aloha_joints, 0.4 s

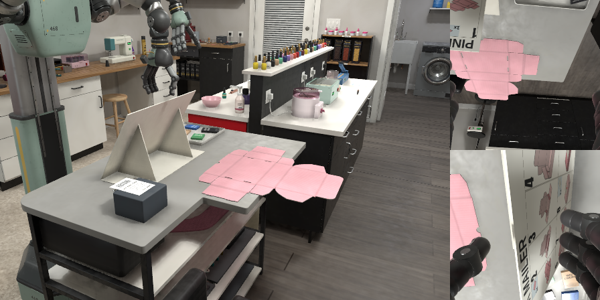R joints 115 0 -128 76 -59 33 -14, 597 -11 305, 0 0 -100, -100 -1 1, 66, tips 0 -43 145, 23 41 147, 0 41 147, -23 41 147. L joints 134 60 -117 123 -77 4 62, 525 300 426, 38 0 -92, 0 100 0, 126, tips 0 76 145, 23 -74 147, 0 -74 147, -23 -74 147. Torso joints 864. Base. Camera 1394 -1099 588, -42 84 -36, 89 45 1
[2.331, 1.039, -2.040, 2.154, -1.343, 0.072, 1.078, 1.00, 0.000, 0.076, 0.145, 0.023, -0.074, 0.147, 0.000, -0.074, 0.147, -0.023, -0.074, 0.147, 2.012, -0.003, -2.232, 1.322, -1.028, 0.584, -0.248, 0.52, 0.000, -0.043, 0.145, 0.023, 0.041, 0.147, 0.000, 0.041, 0.147, -0.023, 0.041, 0.147, 0.864, 0.000, 0.000, 0.000]

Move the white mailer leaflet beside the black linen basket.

[2.331, 1.038, -2.040, 2.154, -1.343, 0.073, 1.078, 1.00, 0.000, 0.076, 0.145, 0.023, -0.074, 0.147, 0.000, -0.074, 0.147, -0.023, -0.074, 0.147, 1.968, -0.011, -2.242, 1.308, -1.010, 0.552, -0.245, 0.52, 0.000, -0.043, 0.145, 0.023, 0.041, 0.147, 0.000, 0.041, 0.147, -0.023, 0.041, 0.147, 0.864, 0.000, 0.000, 0.000]
